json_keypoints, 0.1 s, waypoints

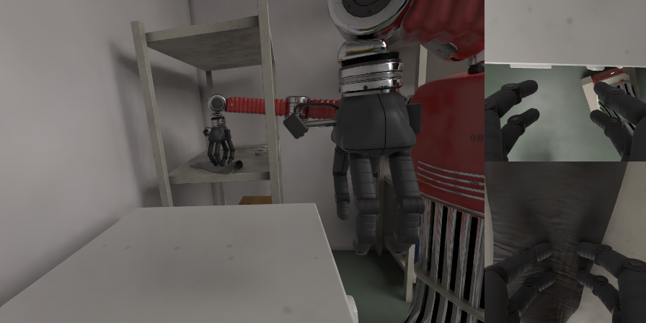R 664 -497 916, 0 0 -100, -78 -63 0, 25, tips 18 -21 146, 18 20 146, -18 21 146, -18 -20 146. L 598 266 983, 0 0 -100, -37 -93 0, 61, tips 18 39 147, 18 -38 147, -18 -38 147, -18 38 147. Camera 790 500 1130, -20 -96 -21, -97 22 -9
{"right": {"points": [663.3, -497.1, 1035.7, 681.1, -482.8, 915.8, 646.3, -511.0, 915.7], "thumb": [18.4, -20.8, 146.0], "index": [18.4, 20.1, 145.7], "middle": [-18.4, 20.6, 145.8], "ring": [-18.4, -20.0, 145.6]}, "left": {"points": [598.1, 265.7, 1102.8, 582.5, 228.2, 982.8, 612.8, 303.6, 982.8], "thumb": [18.4, 38.8, 146.8], "index": [18.4, -38.4, 146.9], "middle": [-18.4, -38.4, 146.9], "ring": [-18.4, 38.5, 146.8]}}

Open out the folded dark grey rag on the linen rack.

{"right": {"points": [660.8, -498.4, 1034.4, 678.9, -483.9, 914.3, 642.1, -513.9, 914.5], "thumb": [18.4, -32.4, 146.3], "index": [18.4, -5.4, 137.5], "middle": [-18.4, -4.7, 137.6], "ring": [-18.4, 4.3, 137.9]}, "left": {"points": [598.4, 265.6, 1102.5, 582.8, 228.0, 982.5, 613.0, 303.6, 982.5], "thumb": [18.4, 38.8, 146.9], "index": [18.4, -38.8, 146.9], "middle": [-18.4, -38.8, 146.9], "ring": [-18.4, 38.8, 146.9]}}
